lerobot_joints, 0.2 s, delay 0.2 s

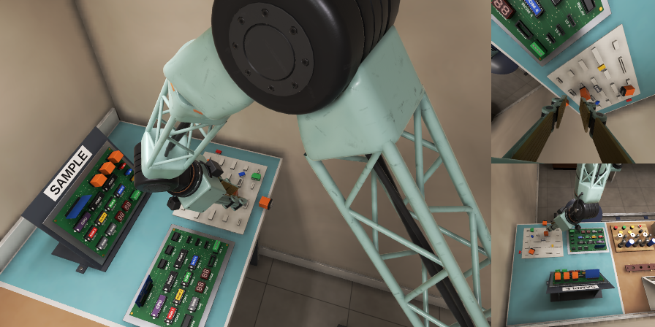R joints 16 36 114 -45 49 -27, 598 -355 91, -28 -48 -83, 75 -65 12, 36. Torso joints 28. Camera 388 162 907, 20 -60 -77, -95 -31 -1
{"j1.pos": 16.3, "j2.pos": 35.7, "j3.pos": 114.1, "j4.pos": -45.1, "j5.pos": 49.3, "j6.pos": -27.3, "grip.pos": 20, "t1.pos": 27.6}

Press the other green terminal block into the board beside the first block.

{"j1.pos": 17.3, "j2.pos": 36.6, "j3.pos": 123.7, "j4.pos": -78.2, "j5.pos": 46.2, "j6.pos": -18.5, "grip.pos": 20, "t1.pos": 27.5}
